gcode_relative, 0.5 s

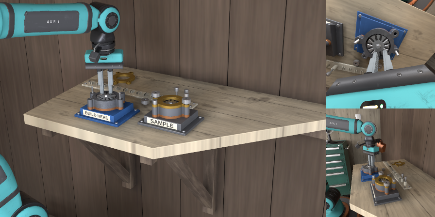R 400 -117 75, 0 1 -100, -42 91 1, 15. Camera -925 -918 712, 83 38 -42, 41 -91 -2

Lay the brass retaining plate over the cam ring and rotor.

G91 G1 X33.7 Y11.7 Z16.4 A-0.3 B-0.2 C9.6 S54.7
